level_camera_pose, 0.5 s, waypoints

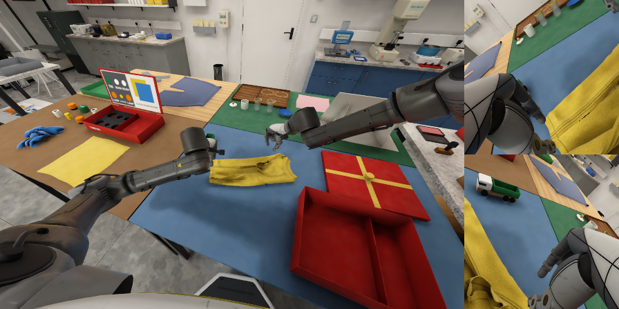R 189 513 553, 0 100 0, -53 0 85, 15, tips 15 29 134, 16 73 135, 7 47 80, -11 43 72. L -88 524 471, 0 100 0, -14 0 -99, 15, tips 15 -28 135, 16 -72 136, 7 -47 80, -11 -44 71. Base. Head 9 46. Camera 626, 0 72 69, 100 0 0
R547628388500600500447500585015t500500500i500500500m500500500r500500500 L478631368500600500486500401015t500500500i500500500m500500500r500500500 B500500500 E500500

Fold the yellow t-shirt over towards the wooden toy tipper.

R558629390504600507412500548021t500496500i500503500 L516630363494600506433501426022t499505500i500495500
